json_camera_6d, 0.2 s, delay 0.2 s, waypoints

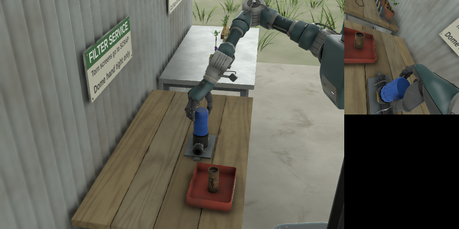R 113 -1 1509, 3 87 49, -84 29 -46, 65, tips 15 7 124, 24 87 126, 6 87 126, -9 40 66, -21 39 59. Camera 898, -2 -87 -49
{"arm": {"position": [0.113, -0.001, 1.509], "rotation": [0.544, 0.401, -0.737, -0.839, 0.286, -0.464], "gripper": 0.065, "thumb": [0.015, 0.007, 0.124], "index": [0.024, 0.087, 0.126], "middle": [0.006, 0.087, 0.126], "ring": [-0.009, 0.040, 0.066], "little": [-0.021, 0.039, 0.059]}}

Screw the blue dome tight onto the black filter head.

{"arm": {"position": [0.113, -0.001, 1.511], "rotation": [0.518, 0.407, -0.752, -0.855, 0.274, -0.441], "gripper": 0.045, "thumb": [0.015, 0.015, 0.124], "index": [0.024, 0.078, 0.126], "middle": [0.006, 0.077, 0.126], "ring": [-0.010, 0.040, 0.065], "little": [-0.021, 0.039, 0.059]}}
